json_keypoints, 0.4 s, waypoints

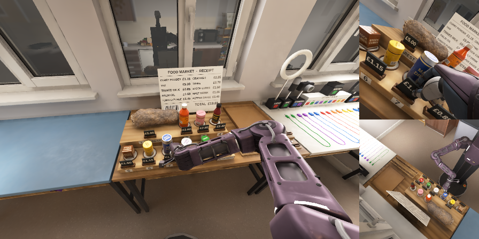R 473 -19 82, 13 15 -98, 99 4 14, 0, tips 13 34 105, 19 47 106, 6 46 106, -8 35 47, -18 35 43. Base. Head -8 40. Camera 135 -13 607, 75 -10 -65, -13 -99 0
{"arm": {"points": [457.8, -36.4, 199.2, 463.3, -19.0, 80.1, 483.1, -18.3, 82.9], "thumb": [12.7, 33.7, 105.1], "index": [19.4, 46.6, 105.6], "middle": [5.7, 45.8, 106.2], "ring": [-8.2, 35.0, 47.0], "little": [-18.3, 35.4, 42.8]}, "base": [0.0, 0.0, 0.000], "head": [-0.131, 0.706]}

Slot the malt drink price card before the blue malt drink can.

{"arm": {"points": [458.4, -12.2, 191.5, 463.3, -12.9, 71.2, 483.1, -11.7, 73.7], "thumb": [12.7, 49.6, 99.1], "index": [18.0, 39.1, 102.6], "middle": [4.6, 36.3, 101.5], "ring": [-8.3, 35.1, 46.7], "little": [-17.9, 35.0, 42.8]}, "base": [0.0, -0.1, 0.000]}
